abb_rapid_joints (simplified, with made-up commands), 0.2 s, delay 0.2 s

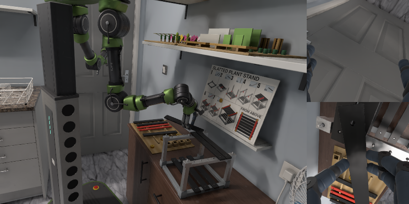R joints 58 -2 114 46 -82 125, 391 -514 1029, 24 2 -97, -97 -4 -24, 25, tips 0 -22 145, 12 20 146, -12 20 146. L joints 41 37 76 -30 -114 -46, 531 686 1111, 33 34 -88, -94 6 -33, 126, tips 0 75 145, 12 -74 147, -12 -74 147. Torso joints 771. Base. Camera -440 -1066 1471, 66 68 -32, 73 -67 8
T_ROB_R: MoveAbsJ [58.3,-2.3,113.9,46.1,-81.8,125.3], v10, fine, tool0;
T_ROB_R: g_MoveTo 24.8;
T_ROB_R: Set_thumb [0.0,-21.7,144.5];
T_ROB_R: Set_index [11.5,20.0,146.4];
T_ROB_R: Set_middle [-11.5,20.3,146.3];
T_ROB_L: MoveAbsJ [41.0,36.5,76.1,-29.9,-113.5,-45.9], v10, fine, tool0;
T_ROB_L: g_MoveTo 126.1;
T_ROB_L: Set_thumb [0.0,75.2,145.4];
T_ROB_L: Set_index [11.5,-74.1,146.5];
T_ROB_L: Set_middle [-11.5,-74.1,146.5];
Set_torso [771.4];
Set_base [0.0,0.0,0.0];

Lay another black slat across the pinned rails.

T_ROB_R: MoveAbsJ [70.6,3.2,107.1,46.5,-78.2,126.4], v300, fine, tool0;
T_ROB_R: g_MoveTo 10.0;
T_ROB_R: Set_thumb [0.0,-9.6,140.5];
T_ROB_R: Set_index [11.5,8.3,142.5];
T_ROB_R: Set_middle [-11.5,9.5,142.5];
Set_base [-0.1,0.0,0.0];
